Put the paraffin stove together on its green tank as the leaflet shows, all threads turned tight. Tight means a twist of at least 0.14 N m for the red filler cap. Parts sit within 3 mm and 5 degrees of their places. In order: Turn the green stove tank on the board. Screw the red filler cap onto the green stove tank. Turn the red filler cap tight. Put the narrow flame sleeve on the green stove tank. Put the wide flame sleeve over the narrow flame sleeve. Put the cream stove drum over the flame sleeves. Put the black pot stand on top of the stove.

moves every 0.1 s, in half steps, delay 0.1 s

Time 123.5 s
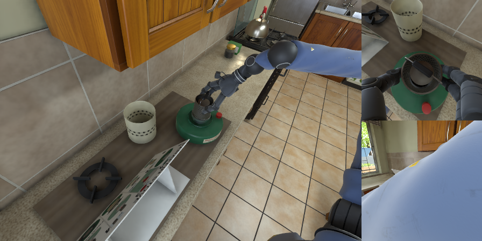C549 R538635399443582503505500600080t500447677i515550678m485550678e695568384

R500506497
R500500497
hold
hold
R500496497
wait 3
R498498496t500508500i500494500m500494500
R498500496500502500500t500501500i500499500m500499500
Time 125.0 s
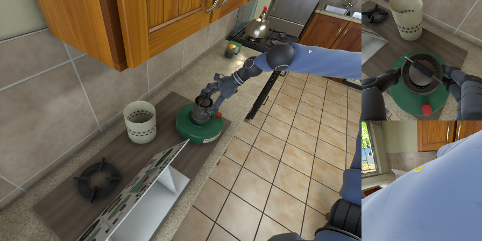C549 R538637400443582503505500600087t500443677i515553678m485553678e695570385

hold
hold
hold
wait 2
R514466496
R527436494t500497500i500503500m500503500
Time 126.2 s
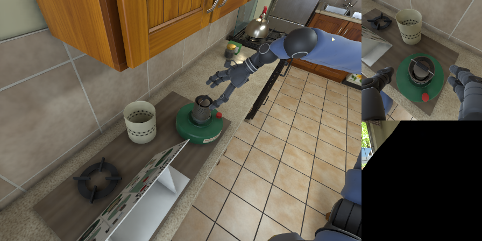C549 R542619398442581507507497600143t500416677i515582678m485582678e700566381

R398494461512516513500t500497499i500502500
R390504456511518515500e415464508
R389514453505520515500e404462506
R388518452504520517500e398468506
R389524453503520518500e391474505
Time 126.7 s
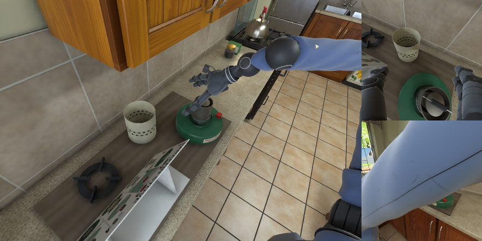C549 R515619389436574523523490597152t500408676i515591678m485591678e677554382

R391528454500520518500e385478503
R395530456500520518500e383484503
R404532461500520518500e388494503
R415532470498518520500e398502501
R435528480500514518500
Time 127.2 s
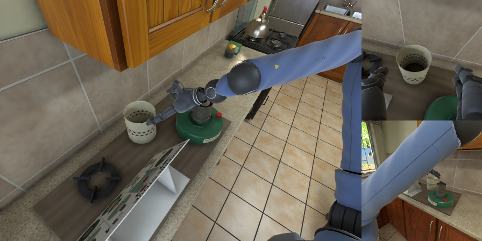C549 R486627379432564536543495590152t500407676i515591678m485591678e644547381

R455522487501510514500
R477512493
R493504496
hold
hold
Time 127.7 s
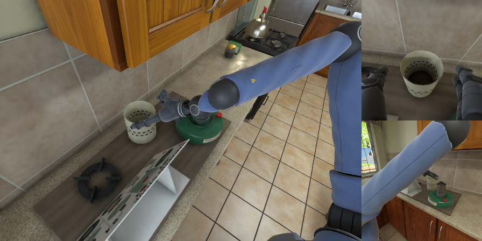C549 R475632376429557541550499587152t500407676i515591678m485591678e631548381

R485516505499500502500
R472538513t500505501i500496500m500496500
R466550518t500504502i500498501m500498501e464532519
R466548515t500508503i500495502m500495502e464530516
R472540513t500501500i500499500m500500499e470530516
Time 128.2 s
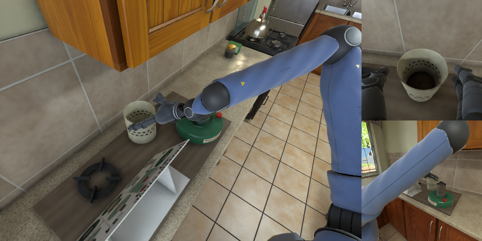C549 R470639379429557541550500587152t500411677i515588678m485588679e625552383

R481528507t500505501i500495501m500496501
R490512502t500509502i500492502m500493502
Rt500499499i500500499m500500499
Rt500499500i500501500m500501500
R500498497t500502501i500498501m500499501
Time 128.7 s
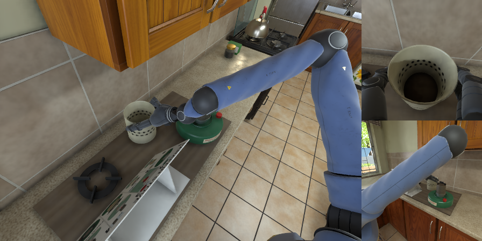C549 R466646382429557541550500587140t500419679i515582680m485582680e620556385

Rt500511502i500492502m500492502
Rt500512502i500490502m500490502
hold
Rt500508501i500492501m500493501
Rt500509501
Rt500510501i500492501m500492501
Ri500491502m500491501
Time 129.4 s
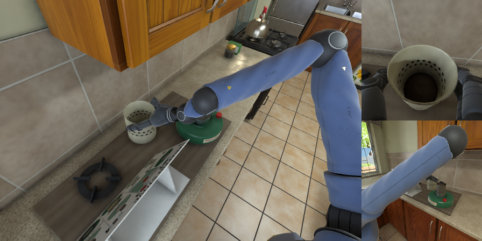C549 R465646382429557541550500587134t500423679i515580680m485579680e620556385

Rt500511501m500490501
R501492496i500490501
R501470496
R507444495502502501500
R525418496503502503500t500513502e539468483
R545406494506502502500e558460479
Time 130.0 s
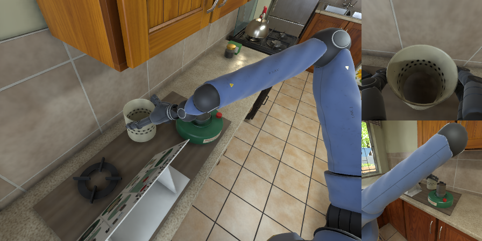C549 R466641382429557541550500586133t500422678i515578679m485578680e622554384

R559400496506504502500e569462479
R565404496506504502500e577468480
R571406496506504502500e582472479
R575408497504504501500e586476478
R577410501504504501500e588480479
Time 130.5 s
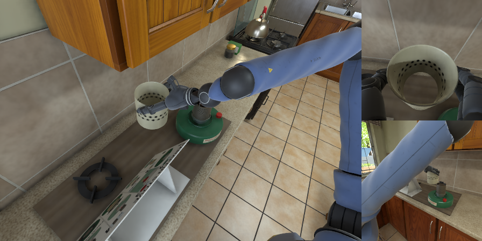C549 R482615381428552546553497585133t500423678i515579679m485579679e642543378

R577412501504504501500e588486479
R580414504503504500500e588492479
R584420510501506496500e589498480
R587430516498506496500e588506485
R591444521497506495500e584528505
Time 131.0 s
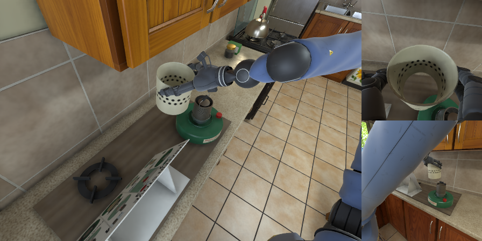C549 R505592383430551550556495583133t500423678i515579679m485579679e667539371

R597466529494508495500e578550523
R593490537493510496500e578554521
R583510536494510498500e572548513
R569520531494508500500e562548512
R553522525494508500500e550542512
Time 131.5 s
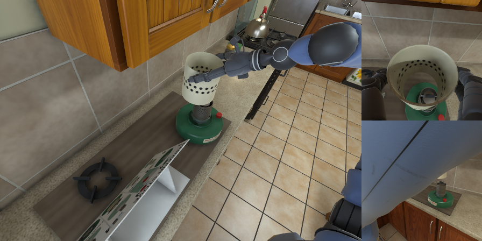C549 R530586392435555552561498579133t500423678i515579679m485579679e689549373

R537518519e536534510
R517508507
hold
hold
hold
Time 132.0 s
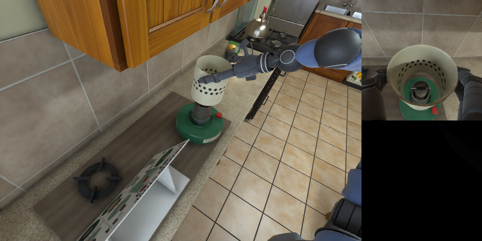C549 R539591396436557552564501577133t500423678i515579679m485579679e696556375

R500522500500502500500
R499548502498502499500
R497572500500500497500e500528521
R498582499e501530520
R500586497e502538525
